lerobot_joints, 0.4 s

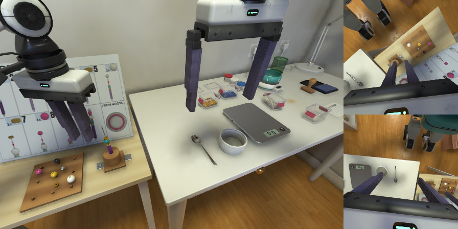R joints 144 44 -114 102 -51 98 -127, 384 -215 1022, 0 0 -100, 0 100 0, 128. L joints 121 21 -112 83 120 -85 29, 493 97 910, 0 0 -100, 45 90 0, 28. Torso joints 214. Base. Camera 152 -28 1196, 75 -25 -61, -32 -95 0
{"right_j1.pos": 143.9, "right_j2.pos": 43.8, "right_j3.pos": -113.7, "right_j4.pos": 102.3, "right_j5.pos": -50.5, "right_j6.pos": 98.3, "right_j7.pos": -126.7, "right_grip.pos": 100, "left_j1.pos": 120.9, "left_j2.pos": 20.9, "left_j3.pos": -111.5, "left_j4.pos": 83.1, "left_j5.pos": 119.6, "left_j6.pos": -84.9, "left_j7.pos": 28.9, "left_grip.pos": 22, "t1.pos": 214.0, "forward.pos": 0.0, "left.pos": 0.0, "turn_left.pos": 0.0}

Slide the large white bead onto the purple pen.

{"right_j1.pos": 143.9, "right_j2.pos": 43.8, "right_j3.pos": -113.7, "right_j4.pos": 102.4, "right_j5.pos": -50.6, "right_j6.pos": 98.2, "right_j7.pos": -126.7, "right_grip.pos": 100, "left_j1.pos": 118.0, "left_j2.pos": 32.0, "left_j3.pos": -117.0, "left_j4.pos": 96.1, "left_j5.pos": 112.5, "left_j6.pos": -77.1, "left_j7.pos": 31.3, "left_grip.pos": 22, "t1.pos": 214.4, "forward.pos": 0.0, "left.pos": 0.0, "turn_left.pos": 0.0}
